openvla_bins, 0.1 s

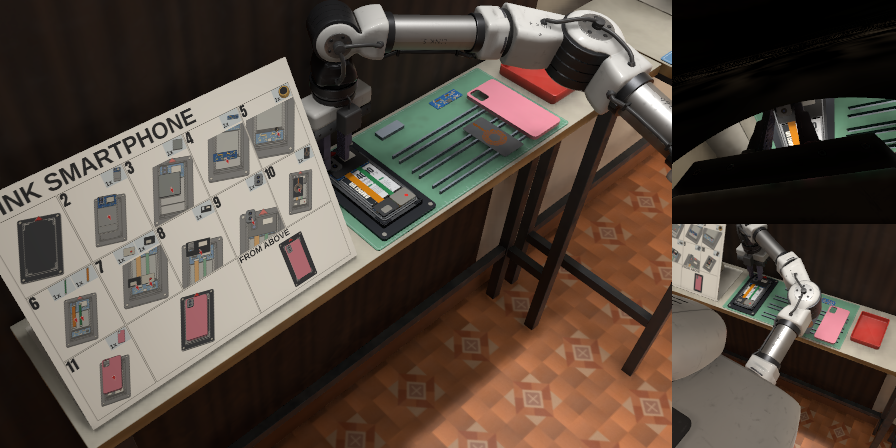R -3 -107 1108, 0 68 73, 76 -48 44, 28. Base. Camera 783, 1 -68 -74

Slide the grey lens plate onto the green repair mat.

128 129 129 128 128 128 65 128 128 128
